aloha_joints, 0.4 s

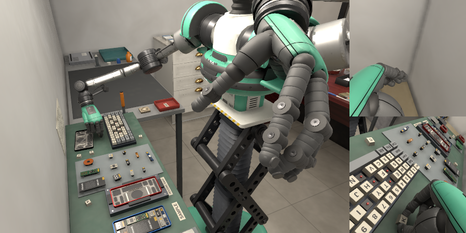R joints 44 40 -41 49 91 -88 -108, 472 -332 16, -1 0 -100, -19 98 0, 4, tips 15 32 125, 16 58 125, 6 44 68, -10 40 60, -21 40 54. L joints 51 125 -28 131 -112 75 -46, 376 497 500, 73 6 -68, 4 -100 -5, 96, tips 15 12 123, 21 -106 124, 4 -106 125, -13 -107 122, -28 -104 102. Torso joints 381. Base. Camera 504 666 626, -33 -81 -49, -92 38 -2
[0.886, 2.181, -0.488, 2.291, -1.954, 1.302, -0.809, 1.00, 0.015, 0.012, 0.123, 0.021, -0.106, 0.124, 0.004, -0.106, 0.125, -0.013, -0.107, 0.122, -0.028, -0.104, 0.102, 0.764, 0.696, -0.709, 0.855, 1.584, -1.544, -1.883, 0.04, 0.015, 0.032, 0.125, 0.016, 0.058, 0.125, 0.006, 0.044, 0.068, -0.010, 0.040, 0.060, -0.021, 0.040, 0.054, 0.381, 0.000, 0.000, 0.000]

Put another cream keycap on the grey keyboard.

[0.886, 2.180, -0.487, 2.291, -1.953, 1.303, -0.809, 1.00, 0.015, 0.012, 0.123, 0.021, -0.106, 0.124, 0.004, -0.106, 0.125, -0.013, -0.107, 0.122, -0.028, -0.104, 0.102, 0.674, 0.846, -0.658, 1.126, 1.663, -1.451, -1.598, 0.00, 0.015, 0.041, 0.122, 0.017, 0.051, 0.123, 0.006, 0.044, 0.065, -0.010, 0.041, 0.059, -0.021, 0.040, 0.053, 0.381, 0.000, 0.000, 0.000]
